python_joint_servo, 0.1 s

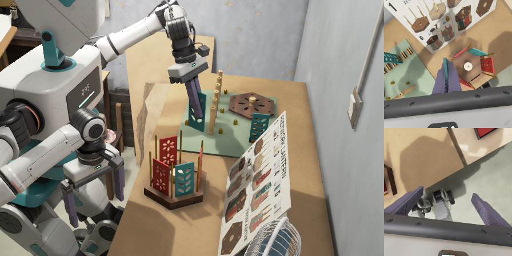R joints 99 73 -74 129 -72 107 -91, 319 -299 148, 0 0 -100, -50 -87 0, 128. L joints 121 29 -91 97 103 -88 49, 486 72 252, 32 -12 -94, -36 -93 -1, 3. Torso joints 265. Base. Camera 735 -1008 948, -20 80 -56, 96 27 4
right.servo_j([1.735, 1.283, -1.298, 2.254, -1.254, 1.868, -1.594])
right.gripper.move(0.128)
left.servo_j([2.105, 0.505, -1.580, 1.701, 1.803, -1.528, 0.857])
left.gripper.move(0.003)
torso.move(0.265)
base.move(0.000, 0.000, 0.000)

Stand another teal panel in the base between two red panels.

left.servo_j([2.097, 0.500, -1.569, 1.731, 1.804, -1.513, 0.871])
left.gripper.move(0.000)
